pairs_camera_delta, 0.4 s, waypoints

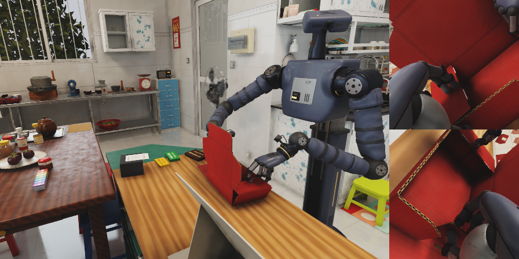R 112 203 1122, -13 97 22, 32 25 -91, 0, tips 22 38 107, 19 52 109, 6 46 61, -10 43 56, -22 42 50. L 254 203 960, -26 94 21, 94 20 29, 60, tips 15 -9 124, 23 -84 125, 5 -83 124, -10 -41 63, -22 -40 57. Base. Camera 1299, -3 -96 -29

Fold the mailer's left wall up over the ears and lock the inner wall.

R: position x=+0 y=+7 z=+2 rotation rx=+0.4 ry=+0.0 rz=-0.6 thumb thumb_x=+1 thumb_y=+22 thumb_z=-16 index index_x=+5 index_y=-20 index_z=-16 middle middle_x=+0 middle_y=-1 middle_z=+1 ring ring_x=+0 ring_y=-1 ring_z=+0 little little_x=+0 little_y=+0 little_z=+1 | L: position x=-5 y=+8 z=+10 rotation rx=+2.4 ry=+11.4 rz=-7.1 grip=+7 thumb thumb_x=+0 thumb_y=+3 thumb_z=+0 index index_x=+1 index_y=-4 index_z=+0 middle middle_x=+2 middle_y=-6 middle_z=+2 ring ring_x=+0 ring_y=+1 ring_z=+3 little little_x=+0 little_y=+1 little_z=+2 | base forward=+0 left=+0 turn_left=+0.0
